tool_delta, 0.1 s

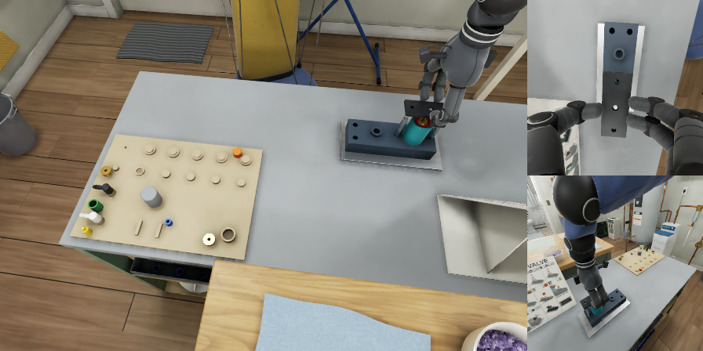R 369 545 470, 0 100 -4, 14 3 99, 36, tips 0 -30 159, 15 29 160, -15 29 160. Base. Camera 704, -2 88 48, 100 2 0

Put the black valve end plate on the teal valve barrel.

R501500509501500500485t500506498i500495499m500495498 B500500500
